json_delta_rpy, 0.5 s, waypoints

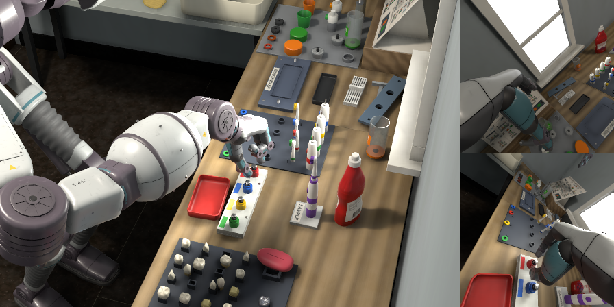R 605 143 49, 19 4 -98, 6 100 5, 16, tips 21 32 153, 23 84 155, 9 54 92. L 513 653 318, 0 0 -100, -100 0 0, 119, tips 21 13 152, 30 -130 154, 6 -130 154. Camera 1278 -934 1269, -41 60 -68, 83 55 -2

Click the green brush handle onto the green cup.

{"right": {"position": {"x": 17.7, "y": 32.6, "z": 62.8}, "rotation": {"roll": -0.1, "pitch": 3.4, "yaw": -11.5}, "thumb": {"thumb_x": 0.1, "thumb_y": -0.6, "thumb_z": 0.0}, "index": {"index_x": -0.3, "index_y": -0.3, "index_z": 0.0}, "middle": {"middle_x": 0.0, "middle_y": 0.3, "middle_z": 1.4}}, "left": {"position": {"x": -0.1, "y": -0.1, "z": 0.1}}}
